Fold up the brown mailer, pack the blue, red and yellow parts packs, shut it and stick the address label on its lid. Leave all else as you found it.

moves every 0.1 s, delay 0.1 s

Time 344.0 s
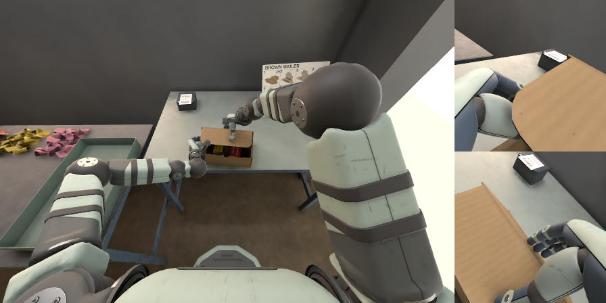C552 R506611368476596487474506596071t513497604i517581605m503581605r490581602e537525292 L476629372545539580588499452003t513468605i518452606m503454605r489456603e414584300 E500552

Rt499501500 Lt500508500i500492499m500490500r500488500
R501499498 Lt500510500i499487499m500488500r501491500
Lt500508500i499490500m500491500r500490500
Rt499501501 Li500496501m501496501
hold
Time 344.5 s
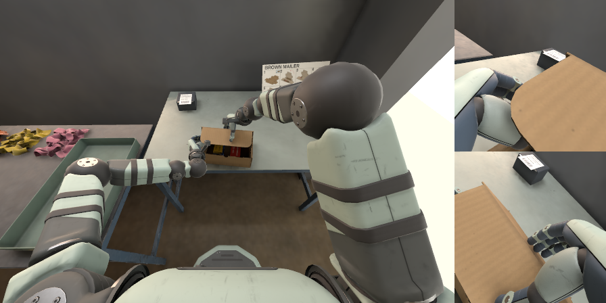C552 R506611367476596487474506596070t512498604i517581605m503581605r490581602e536525292 L476629372545539580587499451026t513479604i517440605m503441605r489443603e414584300 E500552

L500499499
Li500501500
Ri501499501
L500498498
Rt500500499
Rt500500499i500499500
L501499499
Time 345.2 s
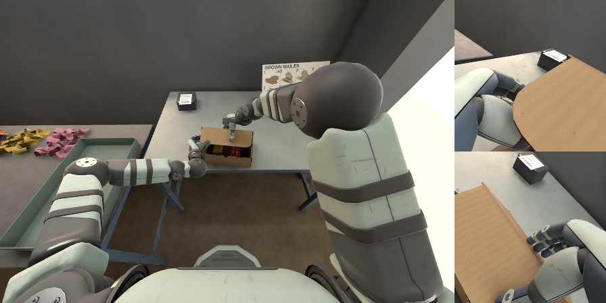C552 R506611367476596487475506596070t512498605i518581606m503581605r490581602e536525292 L476629372545539580587499451027t513480604i518441605m504441606r489441603e413584299 E500552

hold
Rt500500501 L500498492499501500500
L497496481498502501500
L493496478496505504500
L490497484494509507500e474511478
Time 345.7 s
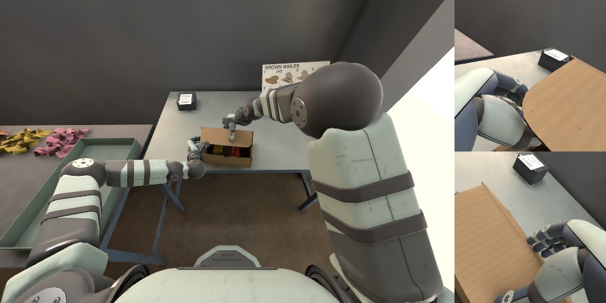C552 R506611367476596487474506596071t513497604i518581606m503581605r490581602e536525292 L475628368546541579587498450027t513480604i518441605m504441606r489441603e411583298 E500552

R500500499 L489498491491512509500e473525471
L488499496490514510500e476529469
Ri500499500 L488499500490514510500
L489500502490513510500
L492502504490513510500
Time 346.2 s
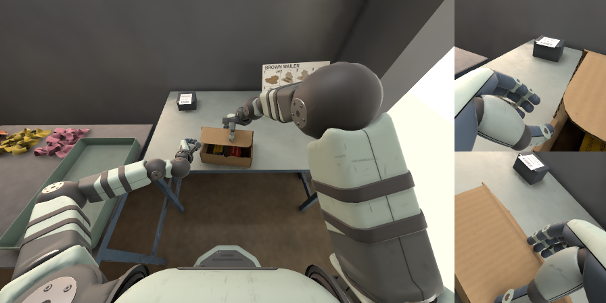C552 R506610367476596487474506596071t512498605i518581605m503581605r490581602e537525292 L470628364553559560574502433027t513480604i518441605m504441606r489441603e399592285 E500552

L497506506490514510500
L503510510490513509500
Ri499500500 L507516512492510508500
L507515510495507506500
L504507505
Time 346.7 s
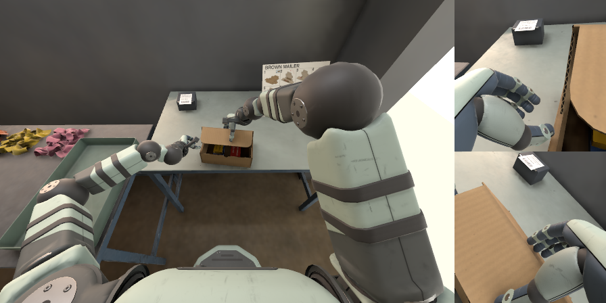C552 R506611368476596487475506596071t512498605i518581605m503581605r490581602e537525292 L469634367553577536556500417027t513480604i518441605m504441606r489441603e401590288 E500552

Rt501501500 L502500500499501501500
Rt501501499
Ri501499500
hold
hold
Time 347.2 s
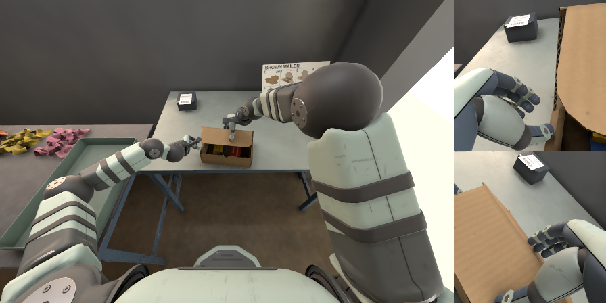C552 R506611367476596487474506596070t513498604i517581605m503581605r490581602e537525292 L469636369552579533554500416027t513480604i518441605m504441606r489441603e403590290 E500552

hold
Rt499501501 L502500500
hold
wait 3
L502502499
Rt499500500 L502506500
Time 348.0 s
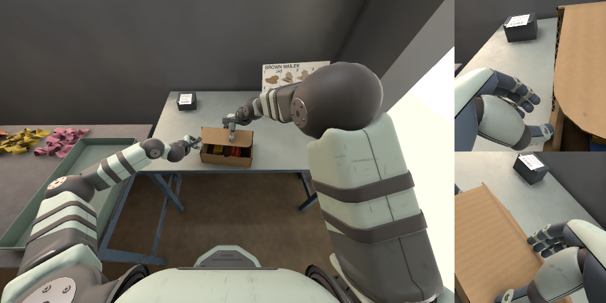C552 R506611367476596487475506596070t513498605i518581605m503581605r490581602e537525292 L470636369552579533554500416027t513480604i518441605m504441606r489441603e403590290 E500552

L502508500
L502510499
hold
Lt496500500
L502508500t495500500
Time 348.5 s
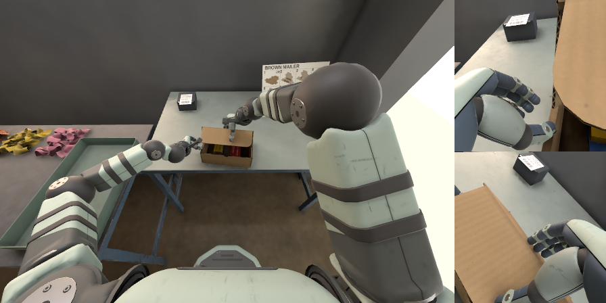C552 R506610368476596488475506597070t512498605i518581605m503581605r490581602e537525293 L470637370553578533554500416026t516480604i518441605m504441606r489441603e403591291 E500552

Lt494500500
R501502500501500500500 Lt493500501
R501507500505501499500e499500500
R502513500510501498500e500500500 Lt492500500e502507499
R503516499512500498500e502502502 Lt492500500
R503517500511500499500e503504504 Lt491500500
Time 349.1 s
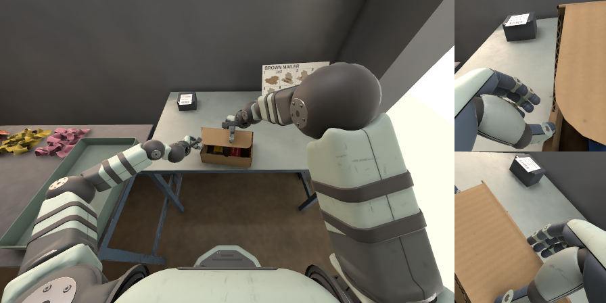C552 R506613368477597495475499597071t513497604i518581605m503581605r490581602e537525293 L470637370553578533554499416027t515480605i518441605m504441606r489441603e403592291 E500552

R502517501511500499500e504507506 Lt491500500
R502517502510500498500e505508508 Lt491500499
R502517502510500498500t498502500e506510510 Lt491500499
R502518501510500499500e507511511 Lt490500499
R502518499511500499500t497503500i499499501e507513511
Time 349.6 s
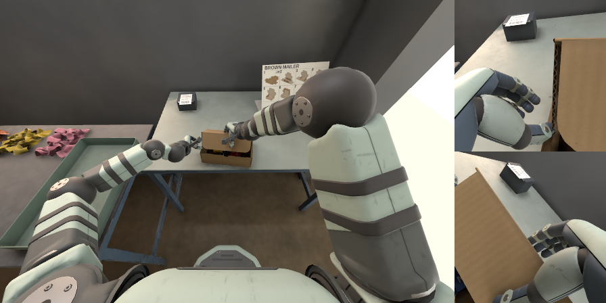C552 R506621370479597514475481595072t514496604i518581605m503581605r490581602e539528296 L470637370553578533554499416027t514480605i518441605m504441606r489441603e404592291 E500552

R501517498511500498500e507514510 Lt490500499
R500517495510500498500t497504500e507514510
R500519492507500499500e508515511 Lt490500500
R500522491500499499500t498504500i500493501e506513509 Lt490501500
R499523490493499499500i501490502m500495501 Lt490501500
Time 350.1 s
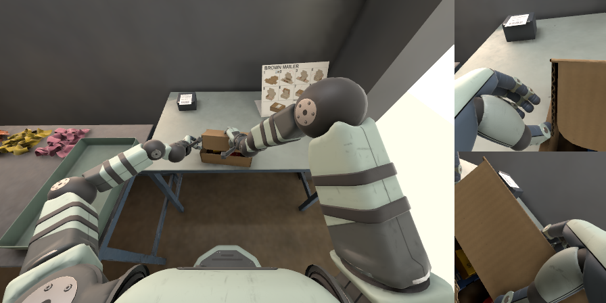C552 R506627369481593533475463590076t512497604i517587604m503585605r490582602e543533301 L470637371553578533554499416025t513479604i518441605m504441606r489441603e403592291 E500552

R499522491t498503501i501486503m501491502r500497501 Lt490502500
Ri501482503m501488502
Rt499501501i501480504m501485503r500493502 Lt490504500
Rt500503500i501485504m501492502r500496501
Rt501508500i501487504m501494502
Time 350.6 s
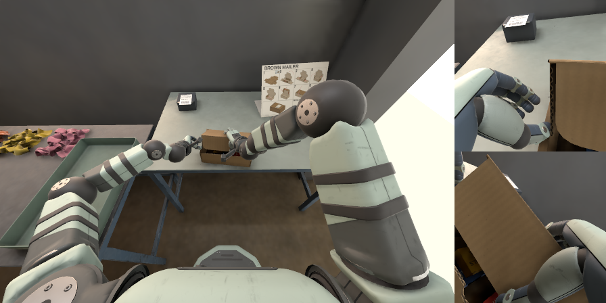C551 R506628369480592533476462590079t512499605i517591602m503590603r490586601e543534302 L470637371553578534554500416024t513478604i518441605m504441606r489441603e403592292 E500552

R499519493t501509501 Lt490505500
R499512497491499499500i500486504r500496501 L498509500
R499504501489499499500 L497507499
R499497504489499499500t500505500 L497505499500500501500t490506500
R499493505491499499500i501488504 L496503498t490506499
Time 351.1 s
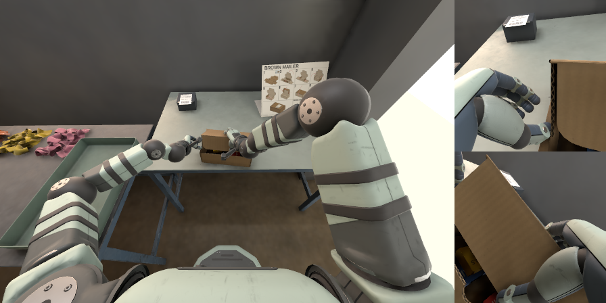C552 R506627368480594529476466591076t513502605i517592603m503591604r490587601e544533301 L470637371553578534554500416025t513479605i518441605m504441606r489441603e403592291 E500552

R500495503494499500500t499506500i500491503m500497501r500497501 L496503496
hold
Ri500496501 L498502496
Rt499507500m500499500 L497502496
Rt499505500 L498504496t493502500
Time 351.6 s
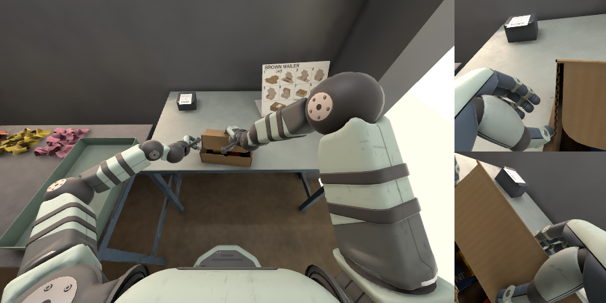C552 R506625369480595522475473593070t514502605i517585605m503585605r490582602e546530299 L469636369553578534554500416028t511482604i518441605m504441606r489441603e402591289 E500552

Ri501497500 L501506498t497501500
Rt498504500 L502507498t499501501
Rt498502500 L502509498t500501501
Rt499501500i501497501 L503509499t501501501
Rt499500500m500500501r500501500 Lt501501500
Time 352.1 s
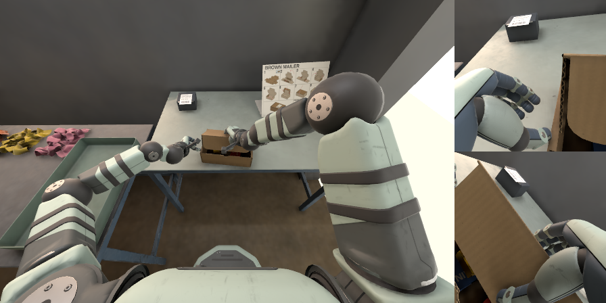C552 R506625369480596522475474593070t513503605i517586604m503585605r490582602e546531299 L469637369553578534554500416028t508482604i518441605m504441606r489441603e402591289 E500552

Rt499500500i500498501 Lt501500500
Lt501500500
Rt499505501m500499500
Rt498509501i501496501m500498500 Lt501500501
R501502500 Lt501501501
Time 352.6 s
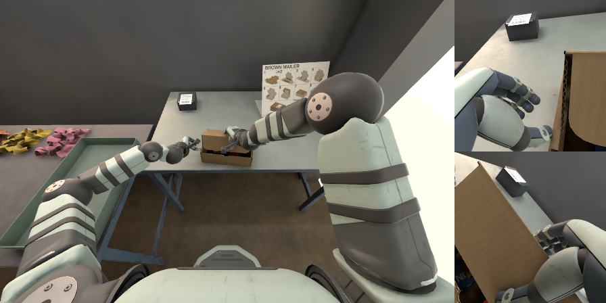C552 R506625369480596522475474593073t514500605i517586605m503586606r490582603e546531300 L468637369553578534554500416027t510481604i518441605m504441606r489441603e402592289 E500552

R502507499504499499500 Lt501501501
R502513498508498499500i501497501 Lt501502501
R501516495509498499500t499506500 Lt501503501
R500516492507499499500
R499515490501500499500 Lt500505500
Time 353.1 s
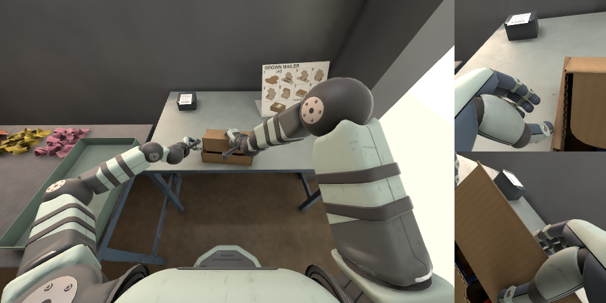C552 R506628368481593530473465590070t512503605i517586605m503586606r490583603e545533301 L469638369553578534554500416024t513478605i518441605m504441606r489441603e402592289 E500552

R499514491496500500500
Lt499505500
R500505496t501503500i501492502
R500505497t501501500 Lt498506501
hold
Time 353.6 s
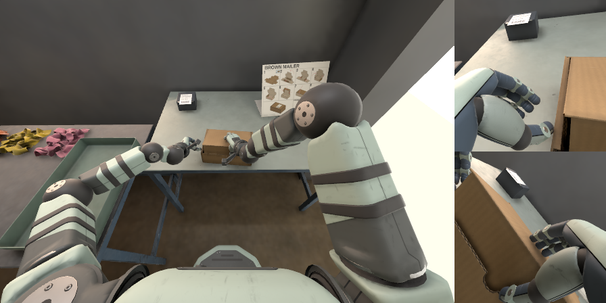C552 R506632366481593530474466590068t512506605i517586605m503588605r490584602e544535302 L469638369553578534554500416025t514479604i518441605m504441606r489441603e402592289 E500552

R500505497498499500500i500495501m501497500 L503502499
R500504496495499501500t500501500i500498500m500499500 L501495498t498506501
R500502495492500501500t500499500i500501500m500501500r500501500 L499488498
R501500495490500501500 L493485499
R501499495490500501500t500497500i500501500m500501500r500501500 L487485498t500498500
R501501494490500501500r500501500 L484487497t501496500
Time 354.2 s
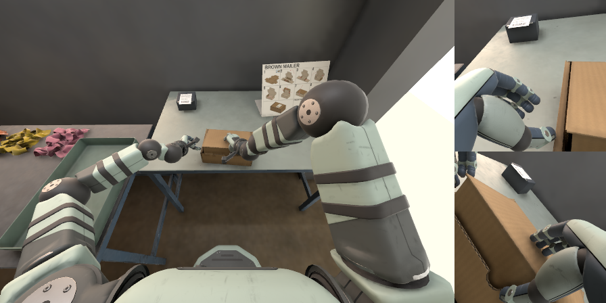C552 R506632364480596521474474593071t512506605i517588604m502590605r490585602e545534300 L467634368552578534554500416030t512484605i518441605m504441606r489441603e401590288 E500552

R501504492490500501500t500496500i500502499r500502500 L484488498
R501505494492500501500t500490500m501497501r500502501 L482489498
R501506496494500501500t501487499i501501500m501495502r500502501 L479489496
R501506497496499501500t501489498r500502501 L477489495
R501507497496499500500i501499501m501493502r500501500 L476489496e488496486
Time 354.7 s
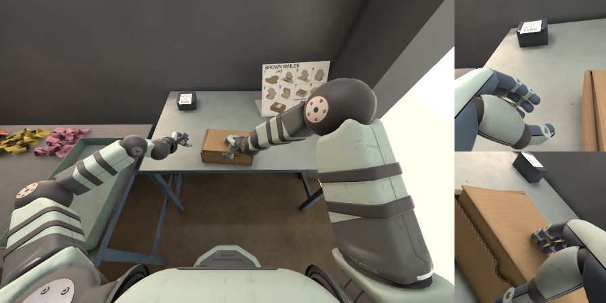C552 R506634362478597508474487596081t512496605i517591603m503593604r489590602e547534301 L457628367552578534554500416027t513480605i518441605m504441606r489441603e395585283 E500552

R501509498497500500500m501493501 L477490496
R501510498m501493501 L479491496
R501507498i500499500m501493501r500499500 L487493498
L496497499
hold
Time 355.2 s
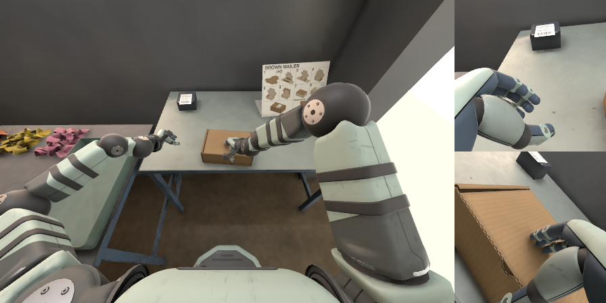C552 R506637362478597506474489596081t513490603i518589604m504591605r489591602e548536303 L446624366552578534554500416027t513480605i518441605m504441606r489441603e389582277 E500552

Rm500493502
Rm499493502
hold
Rm499492502
hold
Rm499492502
hold
Rm499491502
hold
hold
Rm499491502
hold
hold
hold
hold
Rm499490502
hold
hold
hold
hold
hold
hold
hold
Rm499490502
hold
hold
hold
Rm499489502
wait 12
R507485495m499489503
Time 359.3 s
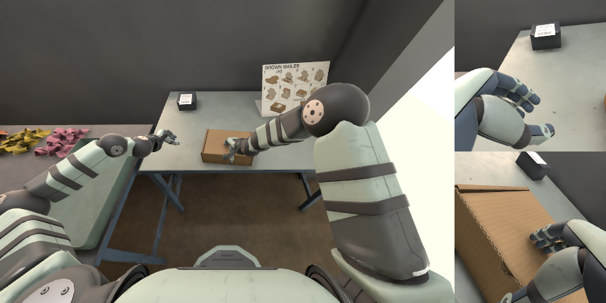C552 R506637362478597506474488596081t513490603i518589604m503590605r489590602e548536302 L446624366552578534554500416027t513480605i518441605m504441606r489441603e389582277 E500552

R514467492
R526460488m500499500
R539468481m501507498
R546475479m501509498
R543480481
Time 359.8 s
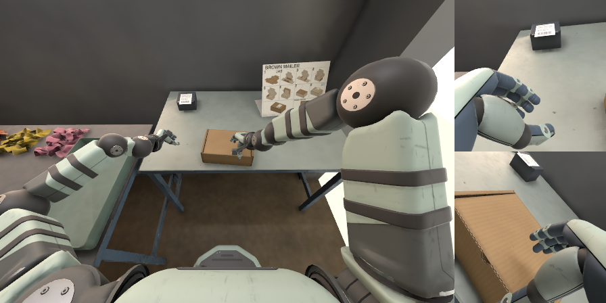C552 R516624356478597504474490596081t513490603i518589604m503583607r489590602e556523294 L446624366552578534554500416027t513480605i518441605m504441606r489441603e389582276 E500552

R527488488
R510495495
hold
hold
hold
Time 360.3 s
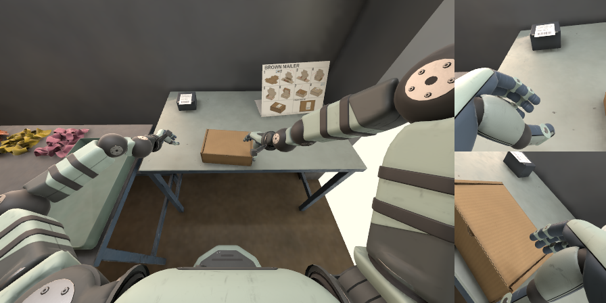C552 R528618351478597504474490596081t513490603i518589604m503589606r489590602e565518289 L446624366552578534554500416027t513480605i518441605m504441606r489441603e389582276 E500552

hold
hold
hold
hold
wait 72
B505501500
